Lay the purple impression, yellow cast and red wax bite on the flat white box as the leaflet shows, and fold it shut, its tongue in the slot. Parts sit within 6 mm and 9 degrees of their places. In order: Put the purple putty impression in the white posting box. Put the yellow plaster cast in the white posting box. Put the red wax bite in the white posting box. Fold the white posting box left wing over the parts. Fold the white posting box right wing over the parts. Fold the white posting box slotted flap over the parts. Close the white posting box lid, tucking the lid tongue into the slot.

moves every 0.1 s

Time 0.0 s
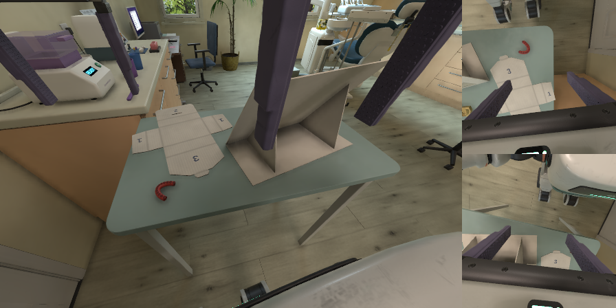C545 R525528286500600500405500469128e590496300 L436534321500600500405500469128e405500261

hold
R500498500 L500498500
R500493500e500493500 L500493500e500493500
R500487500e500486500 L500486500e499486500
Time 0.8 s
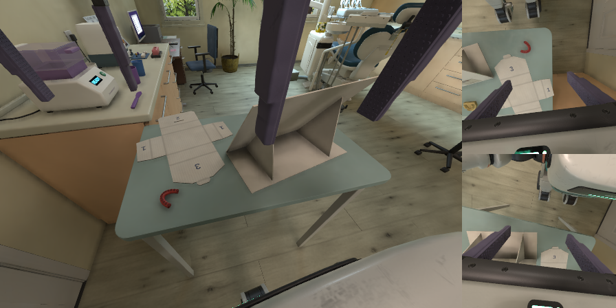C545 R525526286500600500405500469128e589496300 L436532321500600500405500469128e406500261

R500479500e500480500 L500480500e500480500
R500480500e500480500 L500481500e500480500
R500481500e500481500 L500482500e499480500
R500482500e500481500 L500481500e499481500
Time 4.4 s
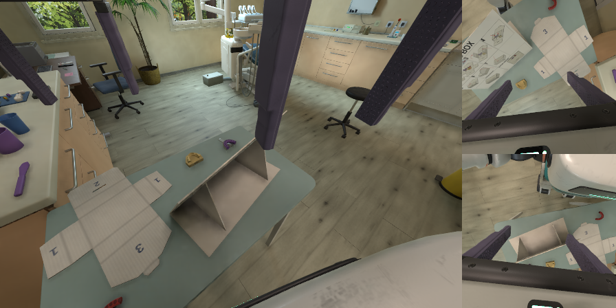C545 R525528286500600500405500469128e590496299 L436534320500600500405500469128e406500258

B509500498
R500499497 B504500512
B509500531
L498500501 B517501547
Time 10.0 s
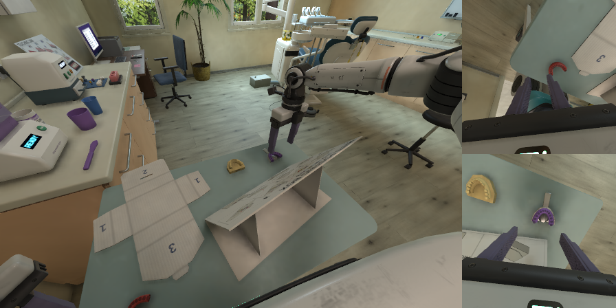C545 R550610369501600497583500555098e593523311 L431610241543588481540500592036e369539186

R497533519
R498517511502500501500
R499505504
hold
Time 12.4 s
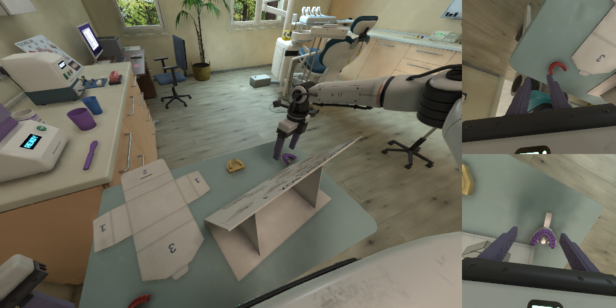C545 R558621373500600500578500562098e595530312 L431610241543588481540500592036e369539186

hold
hold
R511502498499501498500
R520503495497501497500
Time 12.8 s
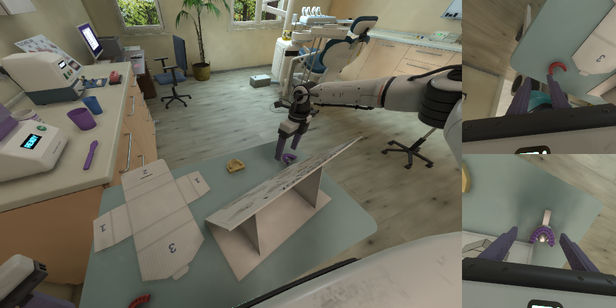C545 R561621372502600499579499562098e595530311 L431610241543588481540500592036e369539186

R518506496497501498500
R510510497
R505512498
R502513499
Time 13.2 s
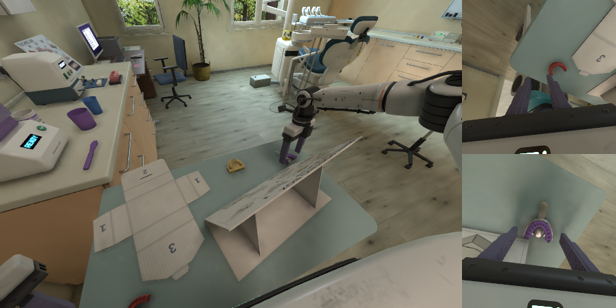C545 R565626371503600496579500561098e596532311 L431610241543588481540500592036e369539186

R500513500500501500500
R499513500
R500508500
hold
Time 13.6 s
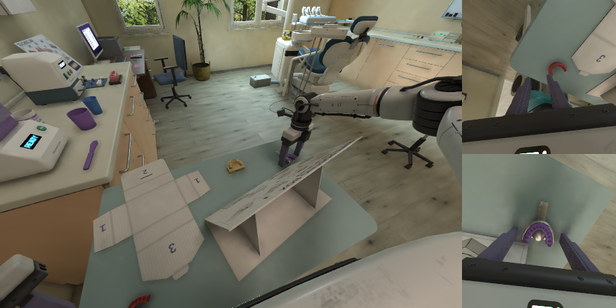C545 R565630371503600496580500561098e595534312 L431610241543588481540500592036e369539186

hold
hold
R500500500500500500471
hold
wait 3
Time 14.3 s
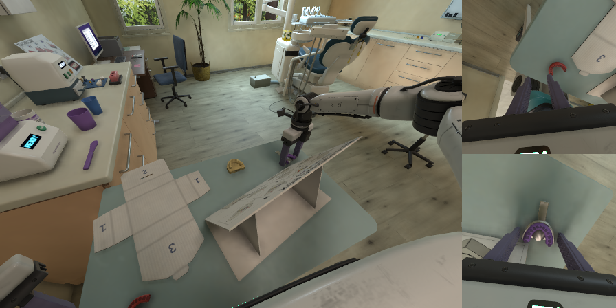C545 R565630371503600496580500561075e596534311 L431610241543588481540500592036e369539186

hold
hold
R500498500
R500496500
R500489500
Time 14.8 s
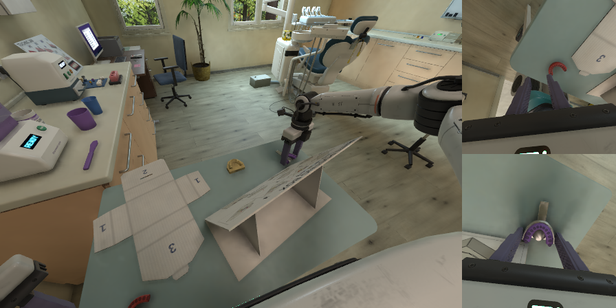C545 R565629370503600496580500561074e596534311 L431610241543588481540500592036e369539186

R498483500
R492478497
R484478493
R468484486
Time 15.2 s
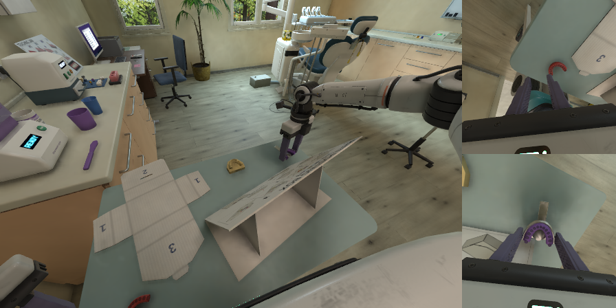C545 R560620368503600497580500560074e597530310 L431610241543588481540500592036e369539186

R453491479e487488505
R447495476500501500500e481488508
R445497475
R445499475
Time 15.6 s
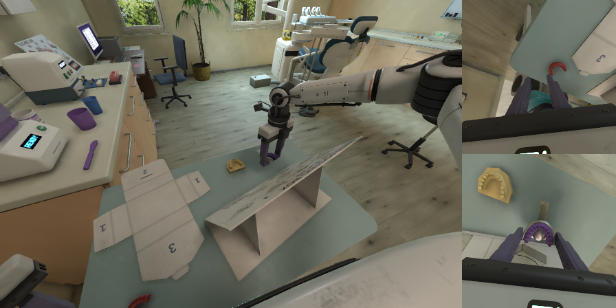C545 R537618358503600497580499560074e590525313 L431610241543588481540500592036e369539186

R445499475499501500500
R445499476
R445500475
R445500475e463496507
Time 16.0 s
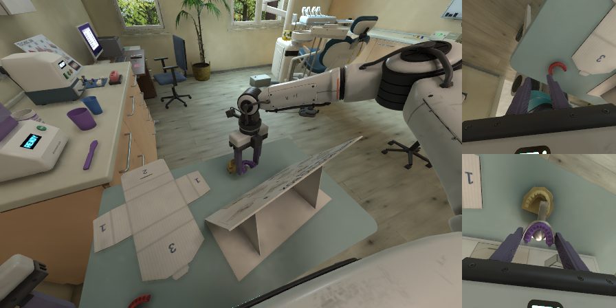C545 R513618347503600496581500559074e575524318 L431610241543588481540500592036e369539186

R446500475500501501500e461495505
R445500476
R445500476
R445500476500501500500
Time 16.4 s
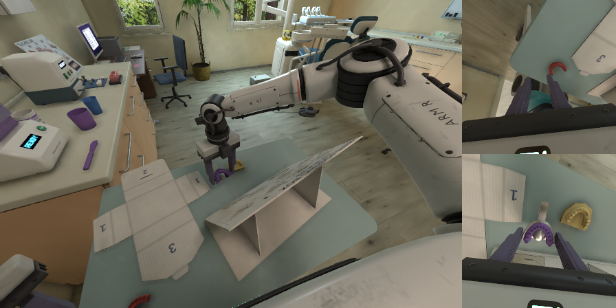C545 R489618336503600496581500558074e557523319 L431610241543588481540500592036e369539186

R446500475
R445500475
R445501476501501501500
R445503476
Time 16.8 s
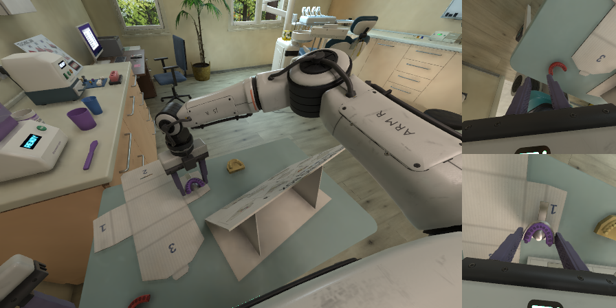C545 R465618325503600496582499557074e535526316 L431610241543588481540500592036e369539186

R447505477
R454504480
R465503484500501501500
R481502492
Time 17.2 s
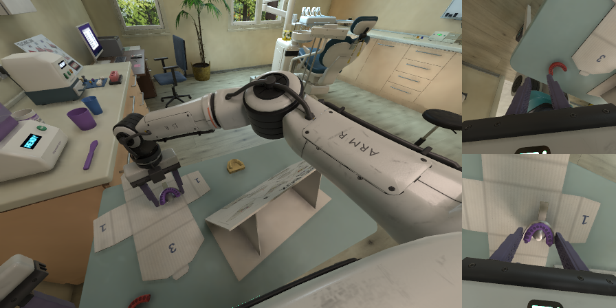C545 R447620317503600496583500556074e517532308 L431610241543588481540500592036e370539187

hold
hold
hold
R500508499500499500500
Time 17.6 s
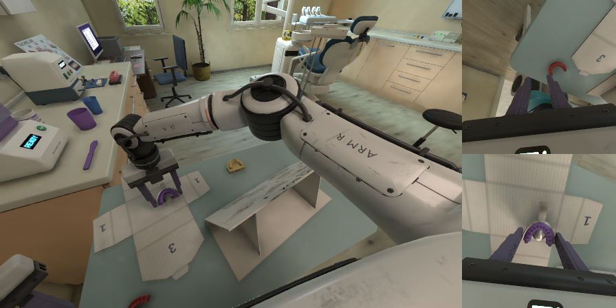C545 R447620317502600496583500556074e516532307 L431610241543588481540500592036e369539186

R500516499500498500500
R500516499
R500512500
R500510499
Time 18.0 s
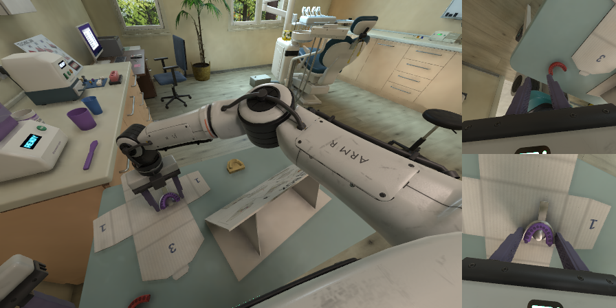C545 R447627317503600496582500557074e515536307 L431610241543588481540500592036e369539186

R500509500500500500514
R500506500
hold
hold
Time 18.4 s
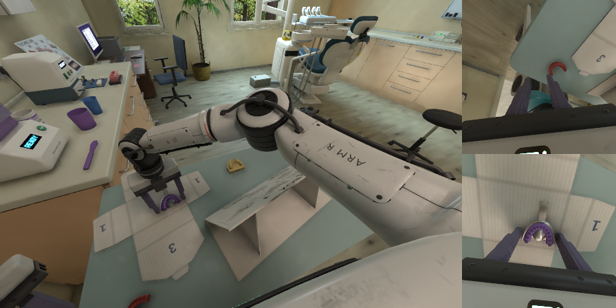C545 R447629316503600496582500557088e515538307 L431610241543588481540500592036e369539186

hold
hold
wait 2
R500492500
R501483501
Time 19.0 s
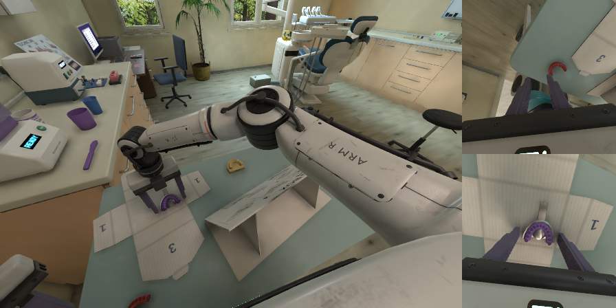C545 R447627317503600496582500557088e515537307 L431610241543588481540500592036e369539186

R502476502501500500500
R506474504502501500512
R520480513504502502500e523473511
R535488523507503504500e539471517
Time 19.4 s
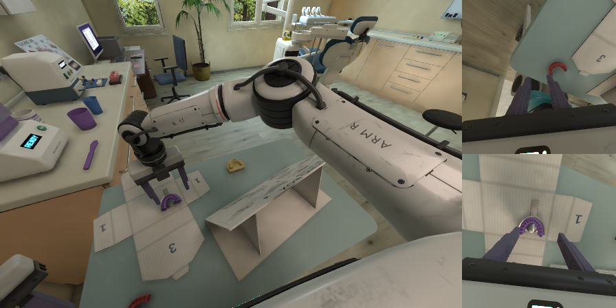C545 R453617321501600501583499555088e521528310 L431610241543588481540500592036e370539187

R545494530509504505500e549475518
R548497531510505505500e552480515
R549499532510505505500e551481510
R549499532510504505500e550484506
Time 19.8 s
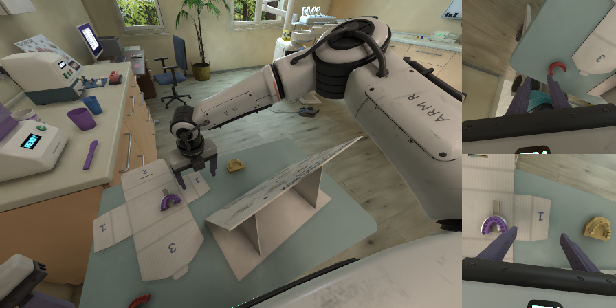C545 R474616335493598517587498549100e543518316 L431610241543588481540500592036e369539186

R550499532510504505500
R550500532510505505500e553497502
R549501532510505505500e556506500
R547503531510504505500e558517498
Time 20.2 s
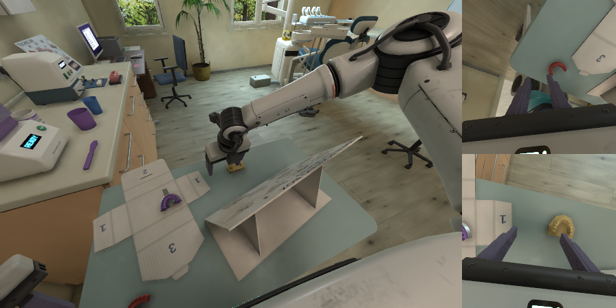C545 R495616349486594532590499543100e567516317 L431610241543588481540500592036e369539186

R540504526508504505500e550522496
R531504520506503504500e541520494
R517502511504502502500e523513496
R506501504
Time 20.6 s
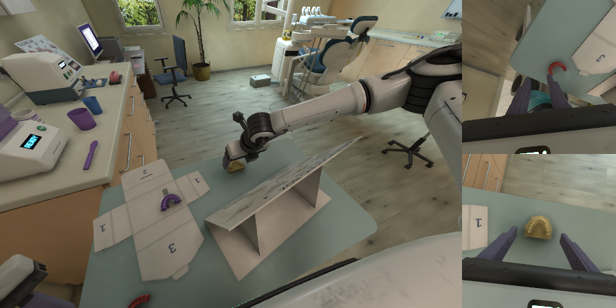C545 R506617356482590540592500540100e584525315 L431610241543588481540500592036e369539186

hold
hold
R498511504500499500500
R496520508500498500500
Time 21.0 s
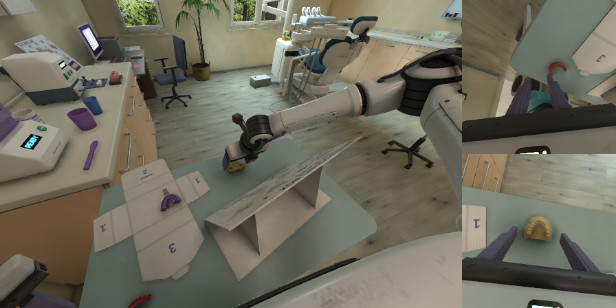C545 R506621357482590540591500541100e584526316 L431610241543588481540500592036e369539187

R496521509 L500500500
R497517508
R497516506
R497514506
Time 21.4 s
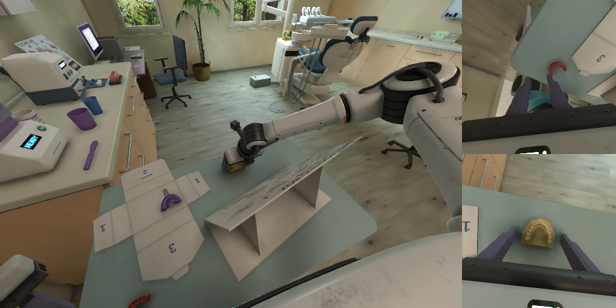C545 R504629360482590540591500541100e580531317 L431610241543588481540500592036e369539186

R498508504
R499502502
hold
R500502501
R500502501500500500471
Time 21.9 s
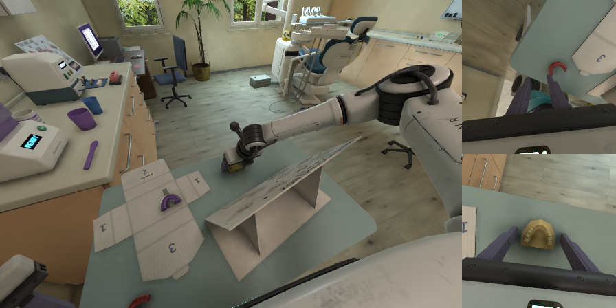C545 R504629361482590540591500541100e579532318 L431610241543588481540500592036e369539187

hold
hold
hold
hold
hold
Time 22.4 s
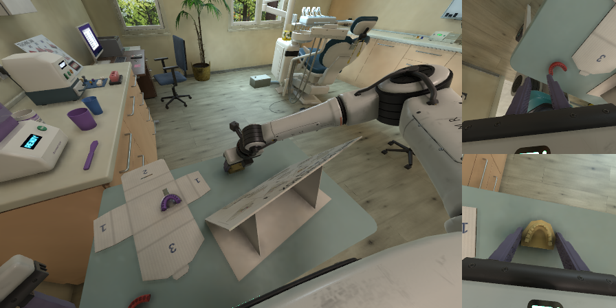C545 R504629361482590540591500541075e579532318 L431610241543588481540500592036e369539187

hold
Re505508499
Re510519498
Re512525497 Le500502499
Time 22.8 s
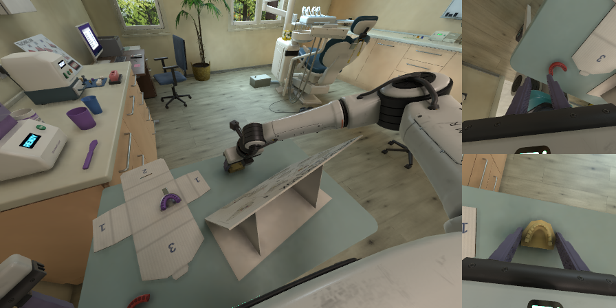C545 R504628361482590540591500541075e581534317 L431609241543588481540500592036e369539186

R500502500e509525497
Re508527496
Re508526495
Re508526494
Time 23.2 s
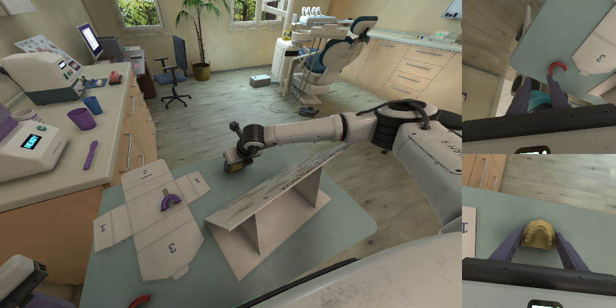C545 R504629361482590540591500541075e585546316 L431610241543588481540500592036e369539186

Re505521495
R500500501
R500496501
R500488500
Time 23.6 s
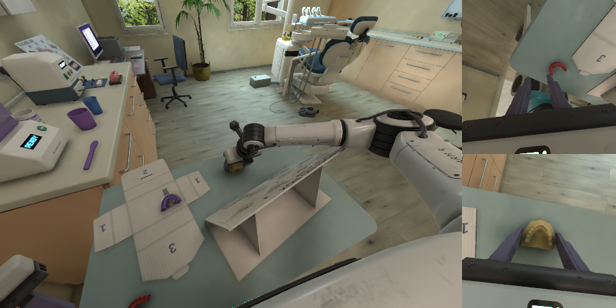C545 R504628361482590540591500541075e586551315 L431610241543588481540500592036e369539186

R498481498
R491476495500499500500
R478477489
R461483480500498500500
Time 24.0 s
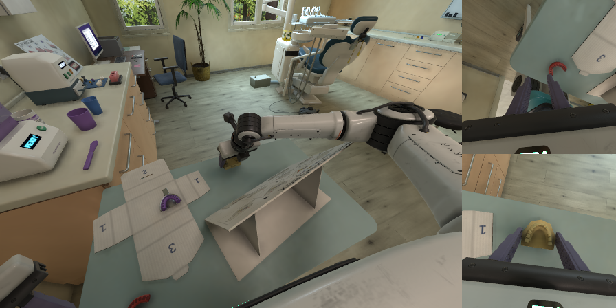C545 R497619358482590539591500542075e584548316 L431610241543588481540500592036e369539186

R450491473500497500500
R446496471500496500500
R445498471500496500500e451500507
R445499470500497501500
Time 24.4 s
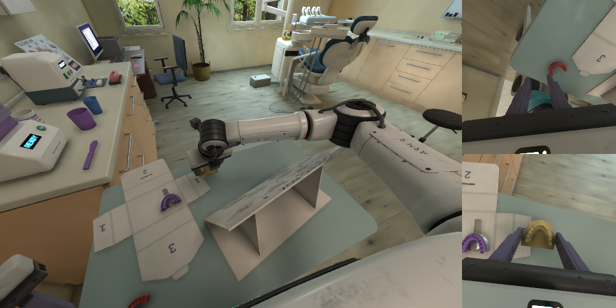C545 R473617345480590538588500547075e565548320 L431610241543588481540500592036e369539186

R445499470500497501500
R445500470500497500500
R445500471500496500500
R445500471501496501500
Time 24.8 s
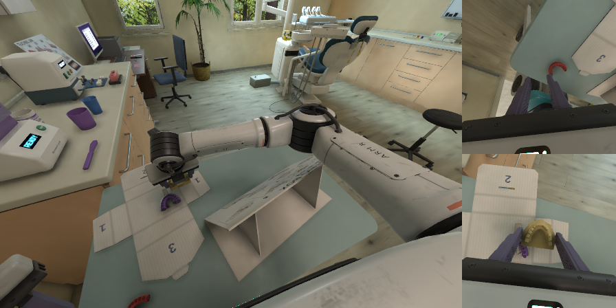C545 R450617332478590537586499551075e541549318 L431610241543588481540500592036e369539186

R445501470501496501500
R445503470500496501500
R449504473500497501500
R457504478500497501500
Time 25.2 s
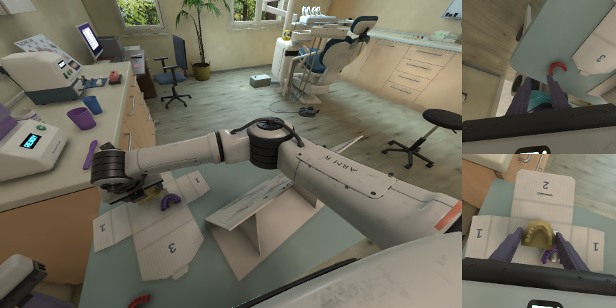C545 R427618319477590536583500555075e519551308 L431610241543588481540500592036e370539186

R470503484
R486502493501499501500
R497501499
hold
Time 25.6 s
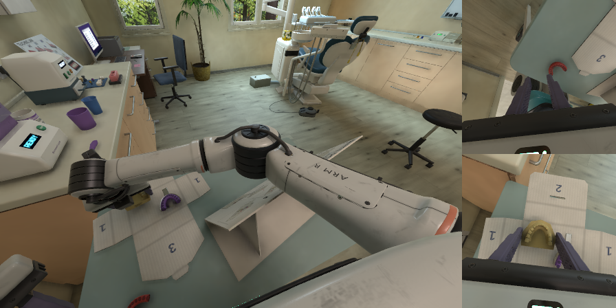C545 R421619316475590536583500556075e512552303 L431610241543588481540500592036e369539186

hold
R501500501 B500500501
R503499500 L500500499500499500500 B502500504
R505499499500501500500 L499500497 B504500509
